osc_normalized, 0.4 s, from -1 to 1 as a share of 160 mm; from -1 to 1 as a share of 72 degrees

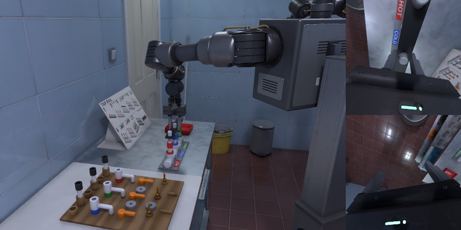R 445 -282 450, 0 0 -100, 0 100 0, 110. L 569 300 159, 1 0 -100, 57 82 0, 35. Camera -646 788 682, 88 -35 -33, -37 -93 -1

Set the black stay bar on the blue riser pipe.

[0.000, 0.000, 0.000, 0.000, 0.000, 0.000, -1.00, -0.001, 0.003, -0.060, 0.000, 0.001, 0.003, 1.00]
